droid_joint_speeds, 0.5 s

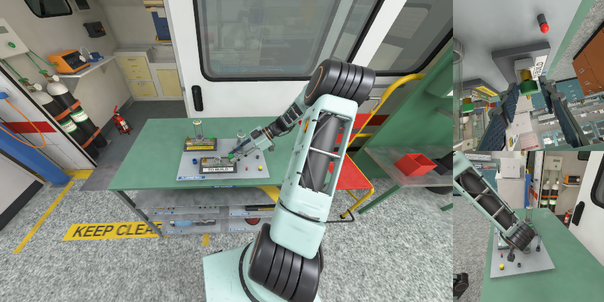R joints 38 44 12 98 40 73 39, 485 -29 86, 2 81 -59, -100 2 0, 40. Torso joints 281. Camera -1 117 630, 69 -16 -71, -22 -98 0

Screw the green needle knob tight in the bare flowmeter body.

[-0.18, -0.20, -0.08, 0.12, -0.12, -0.24, 0.16, 0.71, 0.000]
